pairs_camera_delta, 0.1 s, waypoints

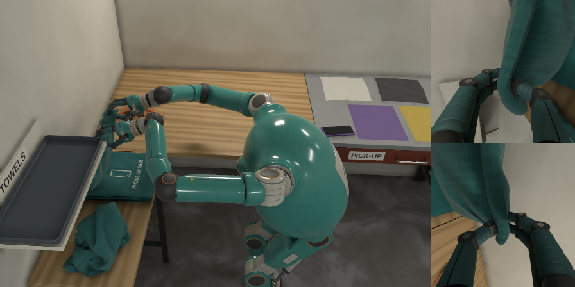R -427 -124 1756, -92 29 28, -40 -72 -57, 3, tips 0 -10 147, 12 10 147, -12 10 147. L -439 -13 1606, -92 28 28, 39 73 56, 2, tips 0 12 146, 12 -8 148, -12 -7 147. Base. Camera 2074, 0 -78 -63

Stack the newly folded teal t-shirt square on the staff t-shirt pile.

R: position x=+11 y=+7 z=+4 rotation rx=+0.1 ry=+0.5 rz=+0.1 grip=-3 thumb thumb_x=+0 thumb_y=+29 thumb_z=-17 index index_x=+0 index_y=-20 index_z=-10 middle middle_x=+0 middle_y=-22 middle_z=-10 | L: position x=+11 y=+8 z=+5 rotation rx=+0.4 ry=-0.1 rz=-0.3 grip=-2 thumb thumb_x=+0 thumb_y=-27 thumb_z=-16 index index_x=+0 index_y=+23 index_z=-12 middle middle_x=+0 middle_y=+22 middle_z=-12 | base forward=+0 left=+0 turn_left=+0.0
